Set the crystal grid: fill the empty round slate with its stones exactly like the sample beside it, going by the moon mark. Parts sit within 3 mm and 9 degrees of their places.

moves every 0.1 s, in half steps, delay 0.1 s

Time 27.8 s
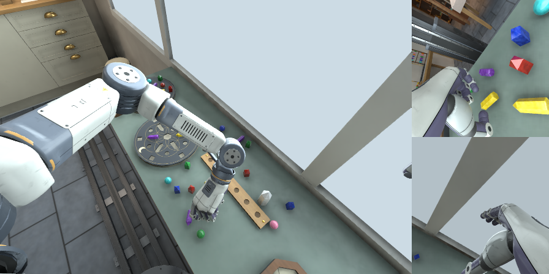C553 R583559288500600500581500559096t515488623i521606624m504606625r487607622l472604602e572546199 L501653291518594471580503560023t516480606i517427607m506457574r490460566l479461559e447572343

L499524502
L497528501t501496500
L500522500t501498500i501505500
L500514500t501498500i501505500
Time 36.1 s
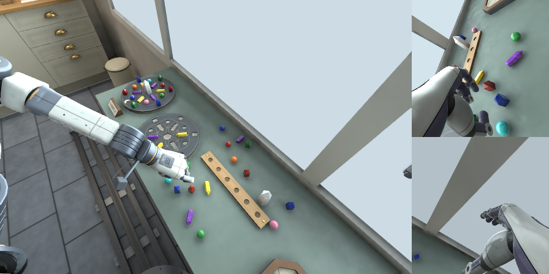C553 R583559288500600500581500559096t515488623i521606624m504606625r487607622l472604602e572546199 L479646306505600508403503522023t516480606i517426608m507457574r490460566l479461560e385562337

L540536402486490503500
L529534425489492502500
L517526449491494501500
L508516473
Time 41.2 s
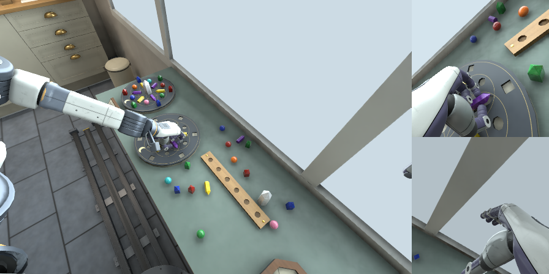C553 R583559288500600500581500559096t515488623i521606624m504606625r487607622l472604602e572546199 L466654357502600502419503442006t517470606i518440608m507456567r490459560l478460555e379557334

hold
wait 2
Lt500499500i501502499
Lt501500500i500501500
Lt500502500i500498500
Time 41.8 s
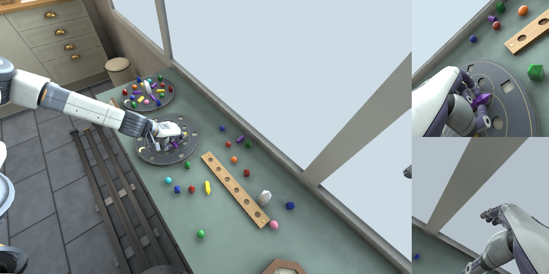C553 R583559288500600500581500559096t515488623i521606624m504606625r487607622l472604602e572546199 L466654357502600502419503442007t518470607i518440608m507456567r490459560l478460555e379557334

Lt499505501i499496500
Lt499508501i499490499m500500502r500500502l500500501
Lt499506500m500500504l500500502
Li500495499m500500505l500500503
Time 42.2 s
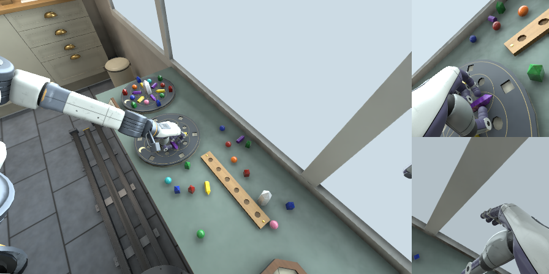C553 R583559288500600500581500559096t515488623i521606624m504606625r487607622l472604602e572546199 L466654357502600502419503442015t517475607i517433608m507457568r490459561l478460555e379557334

Li500499500m499500505r500500502l500500502
L501494498500502500500t500498499l500500502
L504486500502502501500t500498500r500500502
L522472500506510502500m500500501r500500502
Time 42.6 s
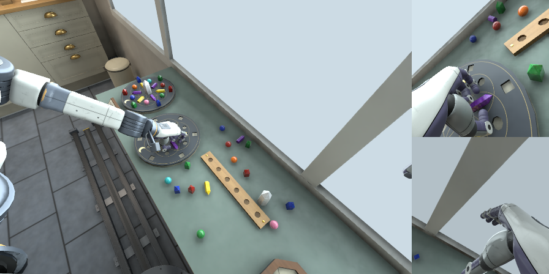C553 R583559289500600500581500559096t515488623i521606624m504606625r487607622l472604602e572546199 L466654357502600502418503442018t517477606i517431607m506457574r490459563l478460558e379557334

L548460499509518504500
L574454498515530506500l501501501
L595454498521538508500r500501501
L589466497519536505500e546528524
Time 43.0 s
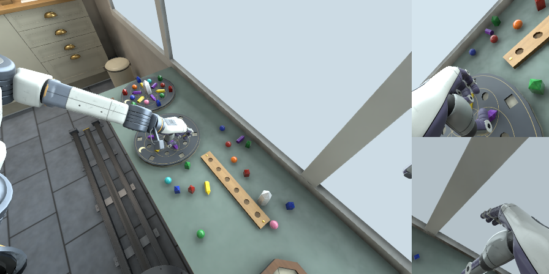C553 R583559288500600500581500559096t515488623i521606624m504606625r487607622l472604602e572546199 L480645357499599512409505459017t517475607i517431607m506457574r490459565l479461559e384561337

L565480499514526503500r500501501
L536492501508514501500
L513500499504506501500
hold
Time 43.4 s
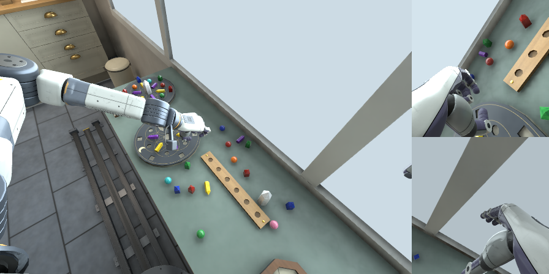C553 R583559288500600500581500559096t515488623i521606624m504606625r487607622l472604602e572546199 L489642357500598519404505471017t517475607i517431607m506457574r490460566l479461559e389564339

hold
hold
Lt500500501i499499502
Lt501506509i498492511
Lt501518516i497479517
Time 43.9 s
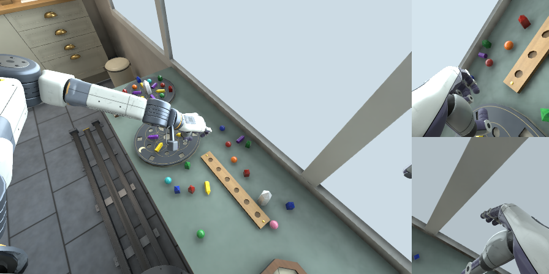C553 R583559288500600500581500559096t515488623i521606624m504606625r487607622l472604602e572546199 L489642357500598519404505471022t517478612i516425615m506457574r490460566l479461559e389564339

Lt501529516i499471514
Lt499530508i501476506
Lt499519501i501488500
Lt498509498i501494498
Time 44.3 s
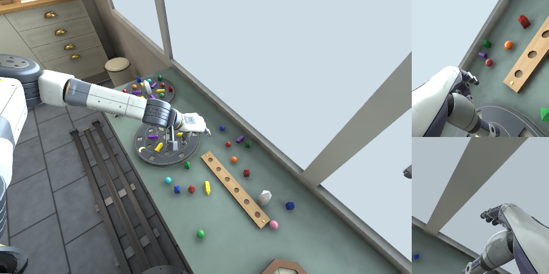C553 R583559288500600500581500559096t515488623i521606624m504606625r487607622l472604602e572546199 L489642357500598519404505471067t517509624i515397625m506457574r490460566l479461559e389564339

Li500497499
hold
Lt499501500
hold
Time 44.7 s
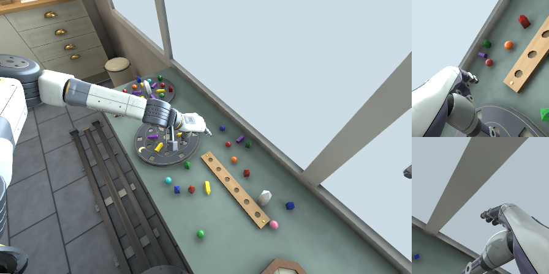C553 R583559288500600500581500559096t515488623i521606624m504606625r487607622l472604602e572546199 L489642357500598519404505471071t515512623i515395624m506457574r490460566l479461559e389564339

hold
hold
L506500500500502500500t500489501i499511501
L515500501500506500500
L530498501503512499500t500487501i500513501
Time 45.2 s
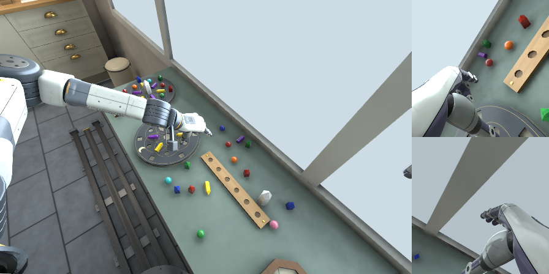C553 R583559288500600500581500559096t515488623i521606624m504606625r487607622l472604602e572546199 L490642357500598519404505473059t515504624i515404625m506457574r490460566l479461559e390564340

L545500500503518499500t500488500i500513500
L560500499502526501500t500487500i500513500
L570500501502530501500t500488500i500512500
L575500501504532500500t500488500i500511500
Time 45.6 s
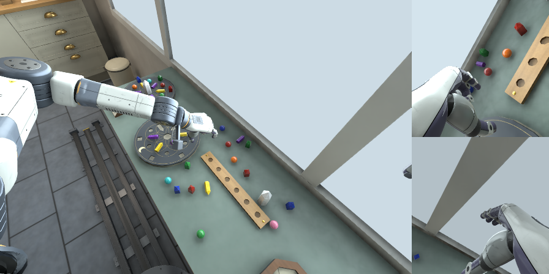C553 R583559288500600500581500559096t515488623i521606624m504606625r487607622l472604602e572546199 L501642357503598520401506489037t515490624i515419625m506457574r490460566l479461559e398568342

L577500501504532500500t500491500i500505500
L577500501503532499500t500498500i500505500
L577500501503532499500t500498500i500502500
L575500501503532497500t501500500
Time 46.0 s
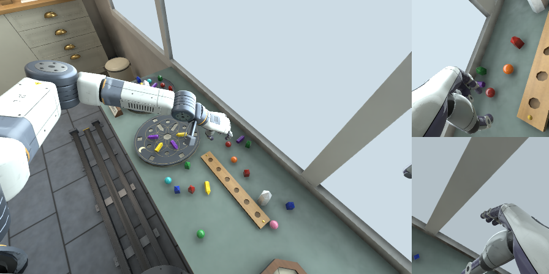C553 R583559288500600500581500559096t515488623i521606624m504606625r487607622l472604602e572546199 L517642358508597521401506511027t515483624i515425625m506457574r490460566l479461559e412571345

L575500501503532497500t501496499i501505499m500500498r500500498l500500498
L574500503503532499500t500498500i500502500m500499500r499500500l501500500
L574500503504532500500t500495499i500505499m500500498r500500498l500500499
L566504502504528500500t499500500i500498500m500500501r500500501l500500501
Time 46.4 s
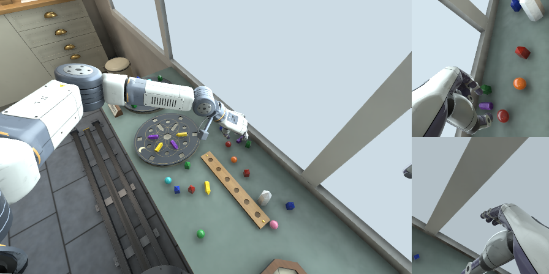C553 R583559288500600500581500559096t515488623i521606624m504606625r487607622l472604602e572546199 L530642358513597521405507530023t515480624i515428625m506456573r490460565l479461559e426575345

L553508501503524497500i500498500m500500501r500500501
L536510501501516498500
L522508500501510498500
L511504500
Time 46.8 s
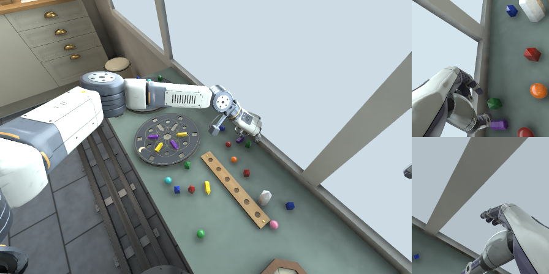C553 R583559288500600500581500559096t515488623i521606624m504606625r487607622l472604602e572546199 L540643358517597520410507544023t515480624i515426625m506456574r490460566l479461559e435578344

hold
hold
hold
L500518500t500496500i499504500e504500500
L500534500
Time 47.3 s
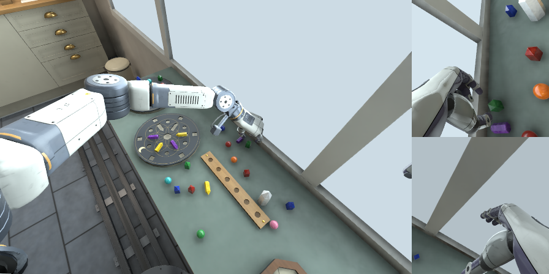C553 R583559288500600500581500559096t515488623i521606624m504606625r487607622l472604602e572546199 L541645358518596520411507545023t515479624i515427625m506456574r490460566l479461559e436579343

L500538500i500504500
L500530500t500497500i500504500
L500520500t500497500i500504500
Li500504500
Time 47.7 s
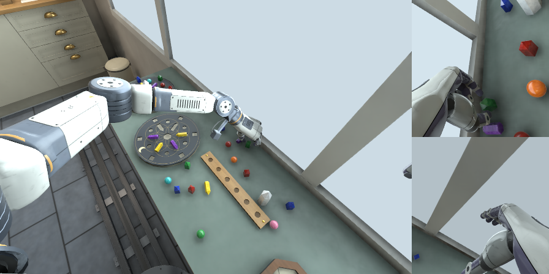C553 R583559288500600500581500559096t515488623i521606624m504606625r487607622l472604602e572546199 L541651358518596520411507545017t515475624i515431625m506457574r490460566l479461559e437581342

L500502500t500497500i500504500
Lt500497500i500504500
Lt500497500i500504500
Lt500502500i500504500
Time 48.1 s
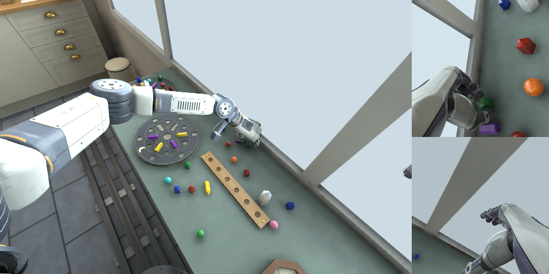C553 R583559288500600500581500559096t515488623i521606624m504606625r487607622l472604602e572546199 L541651358518596520411507545011t515472624i515436625m506456574r490460566l479461559e437582342

Li500504500
Li500505500
Li500505500
Li501505500
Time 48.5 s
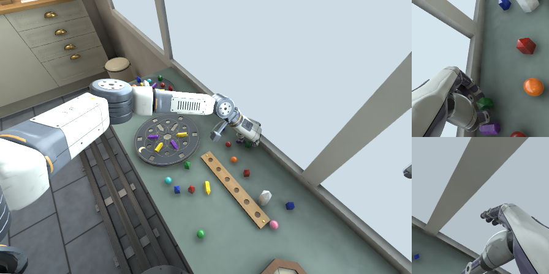C553 R583559288500600500581500559096t515488623i521606624m504606625r487607622l472604602e572546199 L541651358518596520411507545011t515474624i516440626m506456574r490460566l479461559e437582342

Li501505500
Li501505500
Li500505500
Lt500497500i500503499
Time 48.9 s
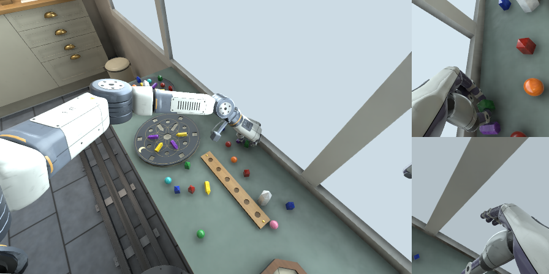C553 R583559288500600500581500559096t515488623i521606624m504606625r487607622l472604602e572546199 L541651358518596520411507545010t515475624i516445626m506456574r490460566l479461559e437582342

Lt501493499i501505497m500500497r500499498l500500498
L500502500r500500497l501500497
Lt501491498i501506498m500500497
Lm500500497r500500497l501499497
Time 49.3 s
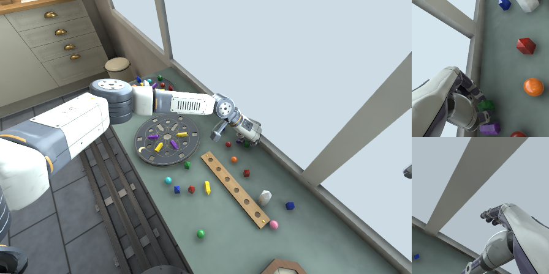C553 R583559288500600500581500559096t515488623i521606624m504606625r487607622l472604602e572546199 L541652358518596520411507545008t515474624i517445625m506456572r490460564l479461557e437582342

Lm500500497r500500497
L500498500t500494499m500500497
L497490501i501508498m500500497r500499498l500499498
L492480503
